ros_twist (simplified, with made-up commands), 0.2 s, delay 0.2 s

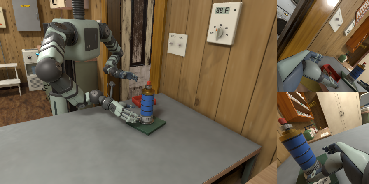R 511 -272 73, 81 49 -31, 52 -86 0, 81, tips 12 -10 103, 18 88 105, 4 90 106, -11 90 102. L 337 100 107, 47 -88 -3, -88 -47 -1, 80, tips 13 7 104, 17 -86 105, 3 -86 106, -11 -86 103. Base. Camera 752 -984 470, -29 88 -37, 95 32 4

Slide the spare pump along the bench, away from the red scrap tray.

right_twist: {linear: {x: 0.090, y: 0.056, z: -0.036}, angular: {x: 0.00, y: 0.00, z: 0.00}}
right_gripper: {position: 0.057}
right_thumb: {thumb_x: 0.000, thumb_y: 0.032, thumb_z: -0.002}
right_index: {index_x: -0.001, index_y: -0.030, index_z: 0.000}
right_middle: {middle_x: 0.000, middle_y: -0.036, middle_z: -0.001}
right_ring: {ring_x: 0.000, ring_y: -0.033, ring_z: 0.000}
left_twist: {linear: {x: 0.002, y: 0.001, z: -0.001}, angular: {x: 0.00, y: 0.00, z: 0.00}}
left_gripper: {position: 0.080}
left_thumb: {thumb_x: 0.000, thumb_y: 0.000, thumb_z: 0.000}
left_index: {index_x: 0.000, index_y: 0.000, index_z: 0.000}
left_middle: {middle_x: 0.000, middle_y: 0.000, middle_z: 0.000}
left_ring: {ring_x: 0.000, ring_y: 0.000, ring_z: 0.000}
cmd_vel: {linear: {x: 0.000, y: 0.000}, angular: {z: 0.00}}
